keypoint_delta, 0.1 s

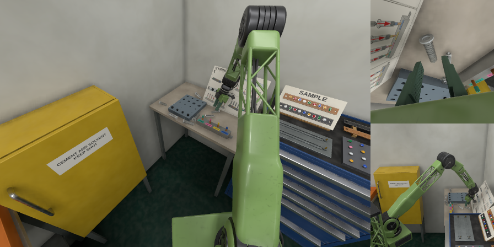R 228 696 887, -28 96 -5, 17 0 -99, 38. Base. Head -5 44. Camera 741, 0 69 72, 100 0 0

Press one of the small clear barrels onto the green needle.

R499510500501499492499499508 B500500500
